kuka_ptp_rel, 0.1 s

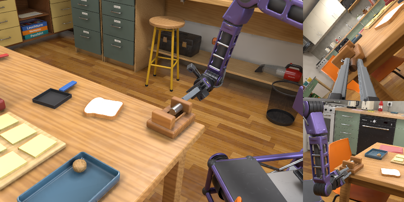R joints 64 73 2 97 73 91 61, 407 -232 776, 73 69 0, 44 -46 -77, 17. Torso joints 62. Camera 690 556 1258, -19 -84 -51, -98 19 5

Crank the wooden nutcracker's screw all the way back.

PTP_REL {A1 0.84, A2 -0.94, A3 0.87, A4 0.75, A5 -0.53, A6 -0.62, A7 -11.36}
GRIP(0.3)
